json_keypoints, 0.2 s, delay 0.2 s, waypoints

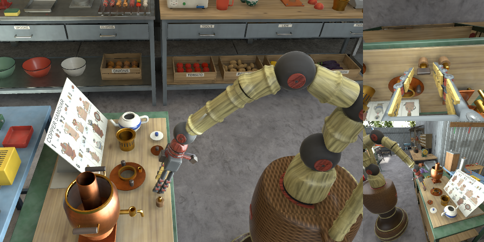R 583 -18 67, 33 6 -94, -16 99 1, 54. Camera 458 771 1072, 4 -76 -65, -100 -8 3
{"arm": {"points": [543.0, -25.8, 179.7, 588.9, -54.7, 66.4, 576.9, 18.6, 67.2]}}

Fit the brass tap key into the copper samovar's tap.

{"arm": {"points": [543.0, -25.8, 181.7, 585.7, -35.0, 68.6, 580.2, -1.1, 69.0]}}
